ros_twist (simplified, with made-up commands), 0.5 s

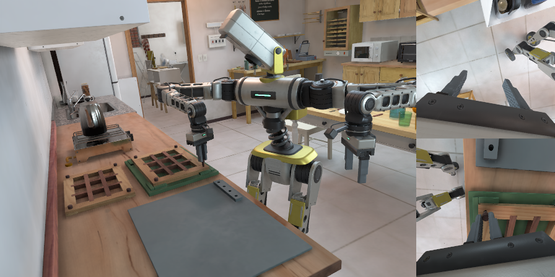R 329 -167 75, 0 0 -100, 100 -7 0, 14. L 280 416 132, 0 0 -100, -76 -65 0, 80. Base. Camera 1136 668 544, -68 -66 -32, -67 73 -10

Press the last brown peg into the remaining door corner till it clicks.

right_twist: {linear: {x: 0.000, y: 0.001, z: -0.024}, angular: {x: 0.00, y: 0.00, z: 0.00}}
right_gripper: {position: 0.001}
left_twist: {linear: {x: 0.000, y: 0.000, z: 0.000}, angular: {x: 0.00, y: 0.00, z: 0.00}}
left_gripper: {position: 0.080}
cmd_vel: {linear: {x: 0.000, y: 0.000}, angular: {z: 0.000}}
